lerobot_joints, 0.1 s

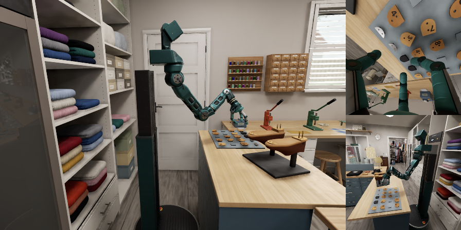R joints -27 34 97 -46 -105 -105, 580 155 1086, 33 9 -94, -43 90 -7, 63, tips 0 -64 152, 24 14 152, -24 14 152. Torso joints 786. Base. Camera 141 -1209 1433, -6 98 -21, 100 6 -2
{"j1.pos": -26.8, "j2.pos": 33.5, "j3.pos": 96.8, "j4.pos": -46.0, "j5.pos": -104.6, "j6.pos": -104.8, "grip.pos": 42, "thumb_x.pos": 0.0, "thumb_y.pos": -63.8, "thumb_z.pos": 152.2, "index_x.pos": 23.9, "index_y.pos": 13.8, "index_z.pos": 152.1, "middle_x.pos": -23.7, "middle_y.pos": 13.7, "middle_z.pos": 152.3, "t1.pos": 786.3, "forward.pos": 0.0, "left.pos": 0.0, "turn_left.pos": 0.0}

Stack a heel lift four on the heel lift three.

{"j1.pos": -26.8, "j2.pos": 33.5, "j3.pos": 96.8, "j4.pos": -46.0, "j5.pos": -104.5, "j6.pos": -104.9, "grip.pos": 42, "thumb_x.pos": 0.0, "thumb_y.pos": -64.3, "thumb_z.pos": 153.0, "index_x.pos": 23.7, "index_y.pos": 13.5, "index_z.pos": 152.0, "middle_x.pos": -23.9, "middle_y.pos": 13.4, "middle_z.pos": 153.0, "t1.pos": 783.1, "forward.pos": 0.0, "left.pos": 0.0, "turn_left.pos": 0.0}
